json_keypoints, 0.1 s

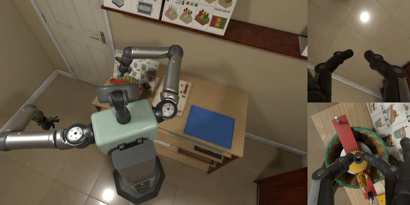R 581 -89 303, 32 17 -93, 53 -84 2, 12, tips 0 -16 144, 23 78 145, 0 13 146, -23 80 145. L 420 545 52, 1 1 -100, -99 15 -1, 19, tips 0 19 145, 23 -102 129, 0 -17 147, -23 -103 129. Base. Camera -336 11 1327, 49 -20 -85, -34 -94 3
{"right": {"points": [543.4, -109.4, 414.5, 572.9, -75.1, 302.2, 590.0, -102.1, 303.0], "thumb": [0.0, -16.3, 144.3], "index": [23.0, 78.4, 145.2], "middle": [0.0, 13.4, 145.9], "ring": [-23.0, 79.5, 144.7]}, "left": {"points": [418.9, 544.3, 171.5, 400.5, 548.3, 51.4, 438.9, 542.4, 51.7], "thumb": [0.0, 19.1, 144.9], "index": [23.0, -102.4, 129.3], "middle": [0.0, -17.4, 147.0], "ring": [-23.0, -102.6, 129.0]}, "base": [0.0, 0.0, 0.000]}

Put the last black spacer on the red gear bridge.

{"right": {"points": [564.5, -67.0, 405.4, 595.0, -34.5, 293.6, 607.0, -50.5, 293.9], "thumb": [0.0, -9.5, 142.1], "index": [23.0, 78.1, 145.4], "middle": [0.0, 2.5, 141.8], "ring": [-23.0, 79.2, 144.9]}, "left": {"points": [419.0, 543.9, 171.8, 400.5, 548.0, 51.7, 439.2, 542.1, 51.9], "thumb": [0.0, 18.7, 144.8], "index": [23.0, -102.4, 129.8], "middle": [0.0, -17.5, 147.0], "ring": [-23.0, -103.3, 128.2]}}
